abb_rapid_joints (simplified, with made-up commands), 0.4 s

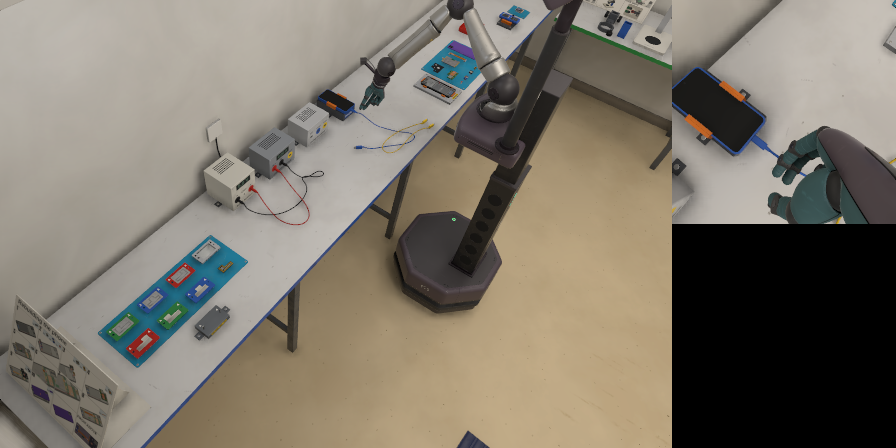R joints 19 59 41 98 108 -39 -29, 580 113 119, 18 56 -81, 16 -83 -54, 15, tips 15 32 125, 23 62 125, 7 61 125, -10 40 66, -22 39 60. Torso joints 836. Base. Camera -261 1720 1612, 30 -53 -79, -82 -57 8
MoveAbsJ [18.7,58.8,41.1,97.5,107.9,-39.3,-28.6], v10, fine, tool0;
g_MoveTo 15.1;
Set_thumb [14.8,31.5,124.5];
Set_index [23.4,61.8,125.2];
Set_middle [6.7,61.5,125.2];
Set_ring [-9.9,39.9,65.9];
Set_little [-21.6,39.0,59.7];
Set_torso [836.1];
Set_base [0.0,0.0,0.0];

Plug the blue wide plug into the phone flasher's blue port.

MoveAbsJ [1.7,56.1,33.7,96.7,98.3,-51.4,-15.8], v200, fine, tool0;
g_MoveTo 15.4;
Set_thumb [14.4,31.9,124.3];
Set_index [23.3,62.6,125.1];
Set_middle [6.7,61.4,125.2];
Set_ring [-9.9,39.9,66.1];
Set_little [-20.9,38.9,59.3];
Set_base [0.1,0.0,0.0];
